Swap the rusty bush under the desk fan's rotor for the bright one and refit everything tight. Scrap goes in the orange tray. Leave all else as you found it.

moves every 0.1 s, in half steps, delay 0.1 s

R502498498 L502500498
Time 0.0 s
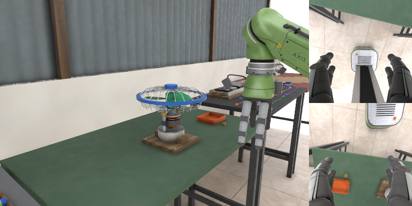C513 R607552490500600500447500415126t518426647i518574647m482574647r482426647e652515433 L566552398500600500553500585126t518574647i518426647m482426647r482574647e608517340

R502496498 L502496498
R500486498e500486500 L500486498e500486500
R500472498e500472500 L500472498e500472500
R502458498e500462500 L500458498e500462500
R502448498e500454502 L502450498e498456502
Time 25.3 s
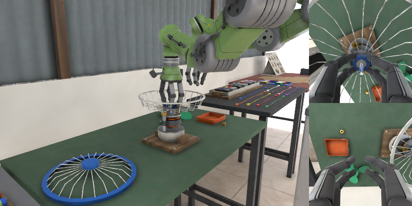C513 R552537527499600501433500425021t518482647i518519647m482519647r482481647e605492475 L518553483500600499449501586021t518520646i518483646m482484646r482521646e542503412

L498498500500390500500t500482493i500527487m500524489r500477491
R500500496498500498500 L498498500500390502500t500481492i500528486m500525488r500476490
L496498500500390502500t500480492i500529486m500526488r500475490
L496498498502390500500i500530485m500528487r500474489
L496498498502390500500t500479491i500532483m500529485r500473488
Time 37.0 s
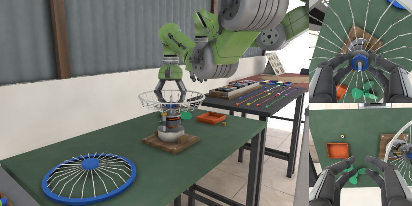C513 R554534523500600500433500425021t518482647i518519647m482519647r482481647e608491472 L518552484500600499406500534044t519530646i518470646m482470647r482529646e541507413

L502500498502606500500
L500500498502606500500
L500498498500608500500
L500498498500608500500
L502498498500608500500
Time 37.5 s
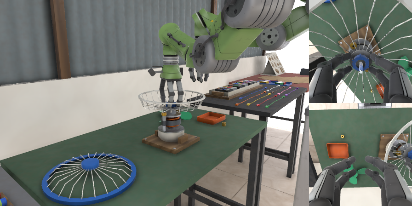C513 R554534523500600500433500425021t518482647i518519647m482519647r482481647e608491472 L518552484500600499479501598044t519530646i518470646m482470647r482529646e541503412

L502498498500606500500
L500500498502606500500
L500500498502608500500t500498500i500502500m500503500r500498500
L500498496500606500500t500495500i500505500m500505500r500496500
L502498498500600500500m500505500r500496500
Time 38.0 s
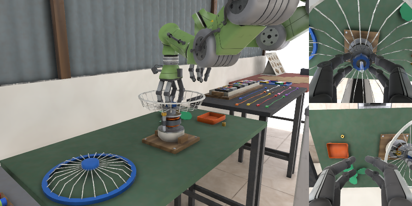C513 R554534523500600500433500425021t518482647i518519647m482519647r482481647e608491472 L518552484500600500571500570042t519529646i518471646m482471647r482529646e542499411

L502500498500562500500t500496500i500505500m500505500r500496500
L500500498500522500500t500496500i500504500m500505500r500496500
Lt500496500i500504500m500505500r500496500e502480496
Lt500496500i500504500m500505500r500496500e500484498
Lt500501500i500504500m500505500r500496500
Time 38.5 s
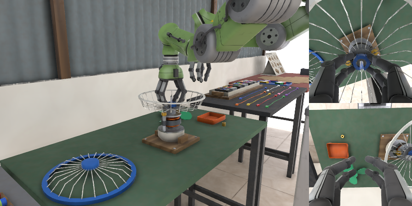C513 R554534523500600500433500425021t518482647i518519647m482519647r482481647e608491472 L518552484500600499592500539029t519522646i518478646m482479647r482523646e542497411

Li500504500m500505500r500496500
Li500504500m500501500r500501500
Li500504500
Li500501500
L502498498500494500500t500494498i500507497m500510496r500490497
L502498498500456500500t500488496i500515494m500518493r500482494
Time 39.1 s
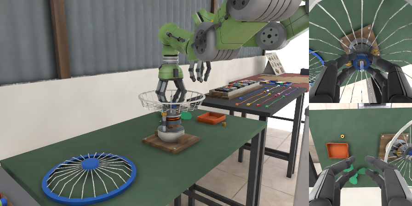C513 R553534523500600500433500425021t518482647i518519647m482519647r482481647e608491472 L518552484500600499592500540026t519524646i518482647m482481647r482523647e542495411

L502498498500416500500t500485495i500521491m500523490r500477491
L502498498500396500500r500479492
L500498500500392502500i500519492
L500498500500394502500
L500498500502392500500
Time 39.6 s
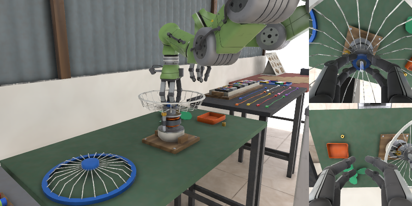C513 R554534523500600500433500425021t518482647i518519647m482519647r482481647e608491472 L518552483500600499534501594022t519522646i518484646m482483646r482520646e542499411

L498498500502392500500
L498498500500394500500
L498498500498392500500
L496498500500392502500
L496498498500392502500
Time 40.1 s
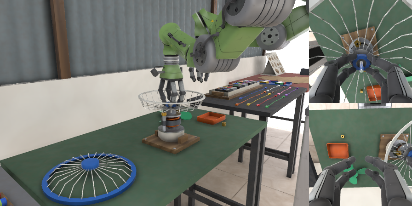C513 R554534523500600500433500426021t518482647i518519647m482519647r482481647e608491472 L518552484500600500431500572021t519521646i518484646m482482646r482519646e542504412

L496498498500394500500
L496498498500392500500
L496498496500392500500
L496498496500392500500
L496498496500392500500
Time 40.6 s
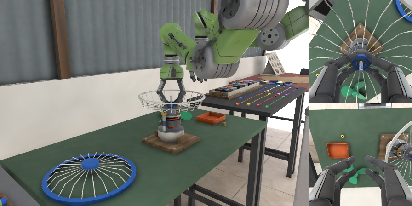C513 R554534524500600500433500426021t518482647i518519647m482519647r482481647e608491472 L518552484501600500402501481021t519521646i518484646m482482646r482519646e541508413

L496498496498392502500
L496498494498392500500
L496498494500392500500
L496498494500392500500
L498498494500394500500
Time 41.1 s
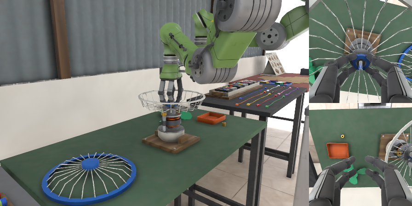C513 R554534524500600500433500425021t518482647i518519647m482519647r482481647e608491472 L518551484500600500464500407021t519521646i518484646m482482646r482519646e541511414

L498498494500392500500
L498498494500392500500
L500498494498392500500
L500498494498392500500
L500498494500400500500t500490497i500515494m500518493r500485495
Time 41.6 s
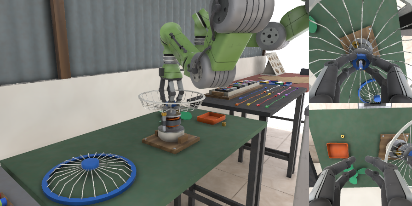C513 R554534524500600500433500425021t518482647i518519647m482519647r482481647e608491472 L518551484500600500551500414021t519521646i518484646m482482646r482519646e541514415

L500498494500438500500t500497499i500505498m500506498r500495498
L500498494500478500500t500501500i500499500m500499500r500501500
Lt500501500i500499500m500499500
Lt500502500i500499500m500499500r500501500
L500500496t500502500i500499500m500499500r500502500
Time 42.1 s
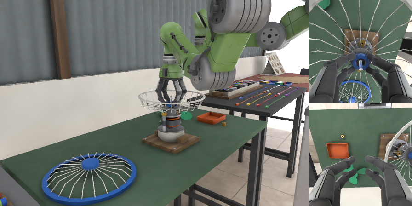C513 R554534523500600500433500425021t518482647i518519647m482519647r482481647e608491472 L518551484500600500579500439026t519522646i518481646m482479647r482521646e540515415

Lt500506500i500493500m500493500r500506500
Lt500507500i500488499m500489499r500508500
Lt500504500i500488499m500492499
Lt500502500i500494500m500496500
Lr500502500
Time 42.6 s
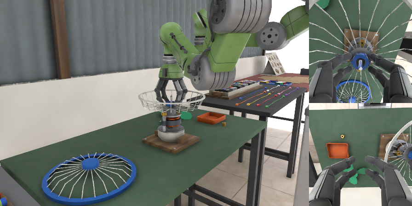C513 R554534523500600500433500425021t518482647i518519647m482519647r482481647e608491472 L518551484500600500579500439044t519529646i518470646m482470646r482528646e540515415

Li500501501
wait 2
L500498498500542500500
L502498498500584500500
L502500498500600500500
L500500498500600500500
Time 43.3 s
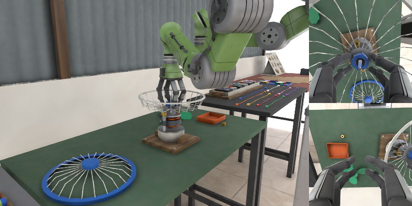C513 R554534523500600500433500425021t518482647i518519647m482519647r482481647e608491472 L518551484500600500549500413044t519530646i518470647m482470647r482530646e541514415

L500500498500602500500
L500498498500602500500
L502498498500602500500
L502498498502600500500
L502498498502602500500
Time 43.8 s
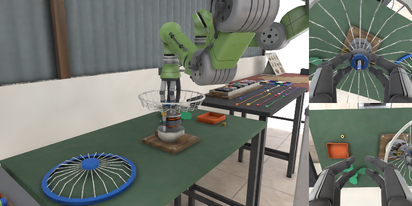C513 R554534523500600500433500425021t518482647i518519647m482519647r482481647e608491472 L518551484500600500457500410044t519530646i518470647m482470647r482530646e541512414

L500500498500602500500
L500500498500602500500
L500500498500600500500
L500498498500600500500
L500498498500602500500
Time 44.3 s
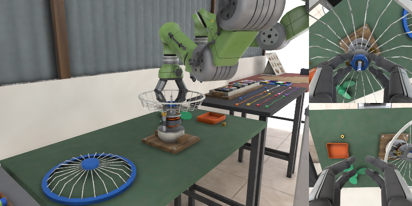C513 R554534523500600500433500425021t518482647i518519647m482519647r482481647e608491472 L518551484500600500402500482044t519530646i518470647m482470647r482530646e541509413

L500498498500602500500
L502498498500602500500
L502498498502602500500
L500500498502600500500
L500500498500600500500
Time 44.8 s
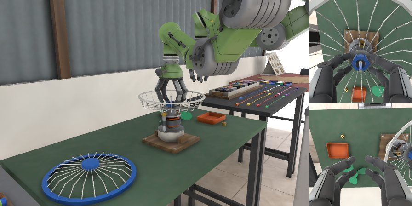C513 R554534523500600500433500425021t518482647i518519647m482519647r482481647e608491472 L518551484500600500435500576044t519530646i518470647m482470647r482530646e541505412

L502498498500602500500t500498500i500503500m500503500r500498500
L502498498502602500500t500496500i500505500m500505500r500496500
L500500498502594500500i500505500m500505500r500496500
L500498498500558500500t500496500i500505500m500505500r500496500
L500498498500520500500t500496500i500505500m500505500r500496500
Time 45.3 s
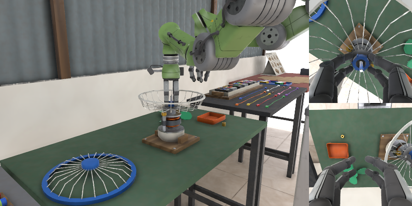C513 R554534523500600500433500425021t518482647i518519647m482519647r482481647e608491472 L518551484500600500509500600036t519526646i518474647m482474647r482526646e542502412

Lt500496500i500505500m500505500r500496500
Lt500496500i500505500m500505500r500496500
Lt500496500i500505500m500505500r500496500
Lt500501500i500505500m500501500r500501500
Lt499500500i500501500m500501500r500499500
Lt500494498i500508497m500510497r500492498
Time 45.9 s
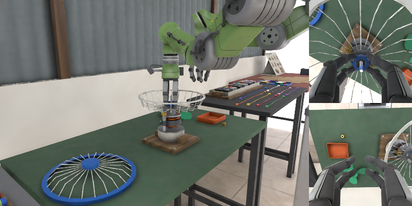C513 R554534523500600500433500425021t518482647i518519647m482519647r482481647e608491472 L518551484501600500513500599026t519523647i518481647m482479647r482523646e542501412

L502500498500494502500t500488496i500515494m500517494r500483495
Re500502500 L502500498500458502500t500486495i500518492m500519492r500481493e500490498
L500498498500418500500
L500498498500398500500m500519492r500482493
L500496498500396500500t500485495i500520492m500521491r500480492
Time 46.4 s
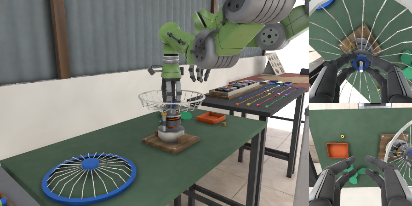C513 R554534523500600500433500425021t518482647i518519647m482519647r482481647e608491472 L518551484500600500473501596022t519521646i518483646m482481646r482520646e542500412

L500496498500396500500
L500496498500396500500
L498496498500396500500
L498496498500396500500
L498496498500396502500
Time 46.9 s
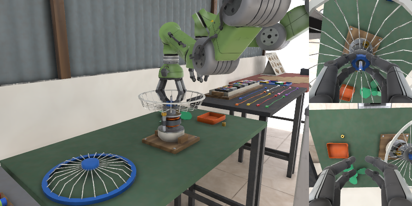C513 R554534523500600500433500425021t518482647i518519647m482519647r482481647e608491472 L518551484501600500405501532022t519520646i518483646m482481646r482520646e541505412

L498496498500396502500
L498496498500396500500
L498496498500394500500
L498496498500394500500
L498496496500396500500
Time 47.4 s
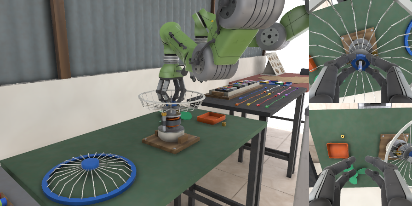C513 R554534524500600500433500426021t518482647i518519647m482519647r482481647e608491472 L518551484500600499421500439022t519520646i518482646m482481646r482519646e541508413

L496496496500396502500
L498496496500396502500
L498498496500396500500
L498498496500396500500
L498498496500396500500
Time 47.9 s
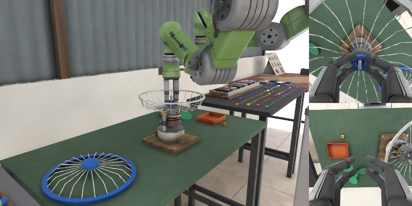C513 R554534523500600500433500425021t518482647i518519647m482519647r482481647e608491472 L518550484500600500506500400022t519520646i518482646m482481646r482520646e541511414

L500498498500404500500
L500498498500440500500
L500500496500478500500
hold
hold
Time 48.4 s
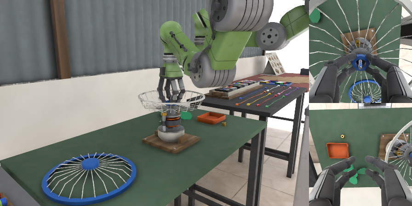C513 R554534523500600500433500425021t518482647i518519647m482519647r482481647e608491472 L518550484500600500559500419022t519520646i518482646m482481646r482520646e540513415

L500486498
L500472498
L502454498
R497498492 L496446496500504500500
R472500464 L473456490500522500500
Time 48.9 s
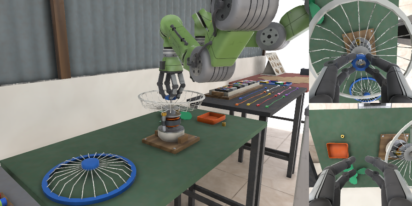C513 R553534523500600500433500426021t518482647i518519647m482519647r482481647e608491472 L518543484500600500558500419022t519520646i518482646m482481646r482520646e540510416

R446502436 L445472486500544500500
R433502426 L421486483500560500500i500522491
R438502432 L407496480500570500500
R463510458 L403500478500574502500
R487514483 L405498478502574502500
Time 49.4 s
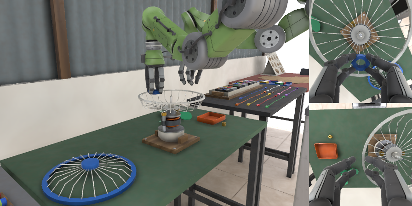C513 R540535508500600500433500425021t518482647i518519647m482519647r482481647e605493472 L499538480501600499513499401022t519520646i518482646m482481646r482520646e535501416

R500512496 L407498478502574502500
R502506498 L411502478500572502500
R502502498 L419528481500566502500
L429558483500556502500
L451582487500538502500
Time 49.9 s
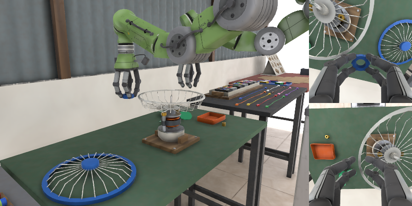C513 R539537507500600500433500426021t518482647i518519647m482519647r482481647e605495472 L475543474501600500450500413022t519520646i518482646m482481646r482520646e526497419

L472598492500522502500
L486606495502514502500
L494608498502510502500
L496608498502506502500
L496604498502506502500
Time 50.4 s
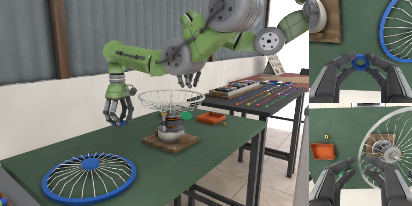C513 R539537507500600500433500426021t518482647i518519647m482519647r482481647e605495472 L468570473501600499435500424022t519520646i518482646m482481646r482520646e522505419

L498580498
L500552498
L502524498
Le496480506
hold
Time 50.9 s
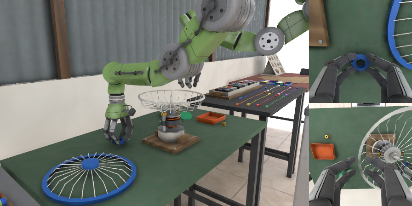C513 R539537507500600500433500425021t518482647i518519647m482519647r482481647e605495472 L467585472500600500433500426022t519520646i518482646m482481646r482520646e521507420

L504500498
hold
hold
L502498500
L502498502
hold
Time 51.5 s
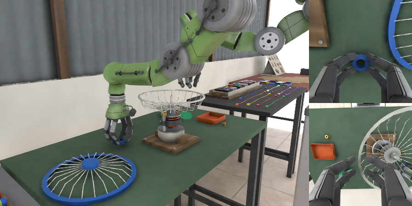C513 R539537507500600500433500425021t518482647i518519647m482519647r482481647e605495472 L467586472500600500433500425022t519520646i518482646m482481646r482520646e521507419

hold
L502498498
hold
L502504498
L502514498
L502518500
L500514500
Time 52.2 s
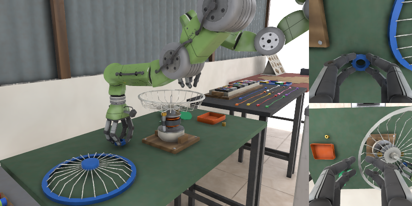C513 R539537507500600500433500425021t518482647i518519647m482519647r482481647e605495472 L467587473500600500433500425022t519520646i518482646m482481646r482520646e521507420

L502510498t500493498i500511496m500511497r500490497
L500506498t500499500i500501500m500501500r500499500
Lt500501500i500499500m500499500r500501500
L502502498t500501500i500498500m500499500r500501500
Lt500502500i500498500m500498500r500502500e493484508
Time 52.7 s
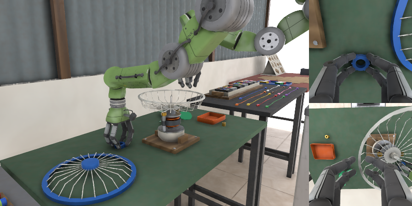C513 R539537507500600500433500425021t518482647i518519647m482519647r482481647e605495472 L467590473500600500433500425024t519521647i518481647m482480647r482521646e520507420

Lt500503500i500498500m500498500r500502500e493484508
Lt500509500i500488500m500490500r500509500
Lt500509500i500486500m500488500r500509500
Lt499508500i500486500m500487500
Lt499502500i500490500m500491500r500504500
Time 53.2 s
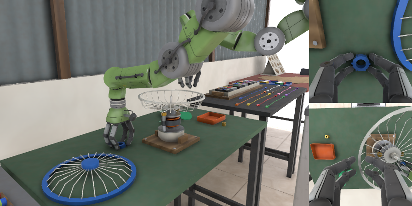C513 R539537507500600500433500425021t518482647i518519647m482519647r482481647e605495472 L467590473500600500433500425041t519529647i518473646m482472646r482528646e520507420

L502488498m500494500r500503501
L502468498t500499500m500497500
L502444500t500495500i500505500m500505500r500495500
L504424498t500490500i500511500m500511500r500488500
L508412497t500489500i500512500m500512500r500487500
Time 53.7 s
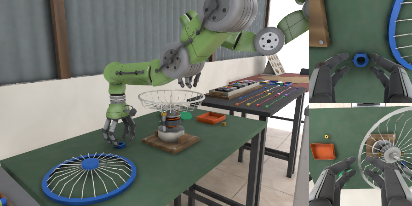C513 R539537507500600500433500425021t518482647i518519647m482519647r482481647e605495472 L467584473500600500433500425051t518530647i518464646m482464646r482532647e522507419

L510404497t500495500i500512500m500512500r500494500
L508400497i500501500m500501500r500498499
L508398497t500494498i500506498m500506498r500492497
L508398497t500498500i500502500m500502500r500498500
L510398497i500504500m500504500
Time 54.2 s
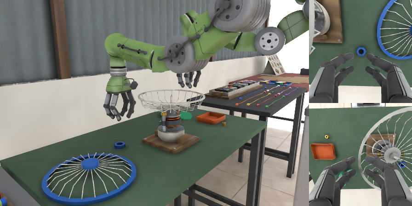C513 R539537507500600500433500425021t518482647i518519647m482519647r482481647e605495472 L469558472499600501433500425028t518520646i518476646m482477646r482520646e524502417

L525412490i500499501m500499501r500501501
L551434479t500494498i500508498m500508498r500491497
L576456469t501500500i500501500m500501500r500501500
L589474462t500501501i500501501r500502501
L589486462t500503501m500498501
